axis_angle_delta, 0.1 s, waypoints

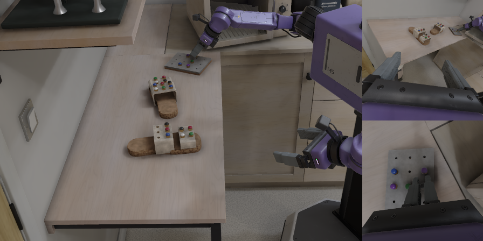R 337 -662 45, 43 -41 -80, -69 -73 0, 14. L 517 248 255, 29 -88 -38, -93 -35 9, 94. Camera 1109 972 1024, -31 -74 -59, -90 43 -7

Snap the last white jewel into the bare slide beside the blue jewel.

right position: 3.9 5.9 4.0; gripper: 0.0
left position: 0.0 0.1 0.0
